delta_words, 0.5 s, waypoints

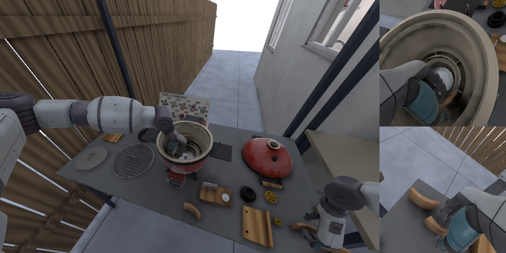R 501 664 122, 9 94 32, -27 33 -90, 32, tips 21 32 153, 34 84 155, 9 84 154. L -87 579 417, -30 90 -30, -70 -42 -58, 24, tips 21 -35 153, 33 -79 154, 9 -80 154. Base. Head 16 41. Camera 734, 0 66 75, 100 0 0

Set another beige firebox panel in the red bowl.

R down 10 close 7t500504500i500495500m500497500 L right 4 up 29 away 3 close 1t500501500i500499500m500499500 B500500500 E500500
